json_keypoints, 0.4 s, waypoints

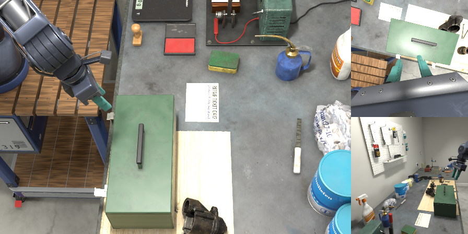R 462 376 307, -6 32 -94, 89 44 9, 40. Camera 1097 633 1277, -52 -6 -85, -4 100 -5
{"arm": {"points": [469.1, 336.9, 420.7, 434.6, 362.5, 304.6, 488.4, 388.9, 310.1]}}

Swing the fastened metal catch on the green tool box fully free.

{"arm": {"points": [429.8, 283.5, 320.3, 395.4, 336.9, 214.2, 454.7, 346.7, 217.0]}}
